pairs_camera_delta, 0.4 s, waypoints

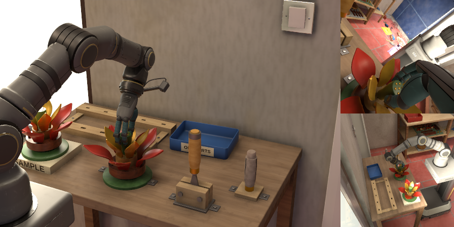R -115 64 1422, -5 91 42, -36 38 -85, 29, tips 13 17 104, 18 58 105, 4 59 105. Base. Camera 1592, -1 -90 -43

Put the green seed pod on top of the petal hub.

position x=-2 y=+0 z=+3 rotation rx=+2.0 ry=-41.0 rz=-23.3 grip=+11 thumb thumb_x=+0 thumb_y=-6 thumb_z=+0 index index_x=+0 index_y=+9 index_z=+0 middle middle_x=+0 middle_y=+7 middle_z=+0 | base forward=+0 left=+0 turn_left=+0.0
